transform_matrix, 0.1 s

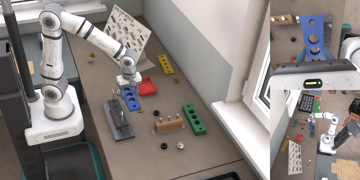R 404 -168 919, 0 1 -100, -100 -1 0, 58. Base. Camera 69 -1370 2015, 22 73 -65, 96 -29 0
matrix: 0.014 -1.000 -0.002 0.404 -1.000 -0.014 0.005 -0.168 -0.005 0.002 -1.000 0.919; gripper: 0.058
base: 0.000 0.000 0.000

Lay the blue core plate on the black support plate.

matrix: 0.014 -1.000 -0.006 0.368 -1.000 -0.013 -0.003 -0.160 0.003 0.006 -1.000 0.920; gripper: 0.048
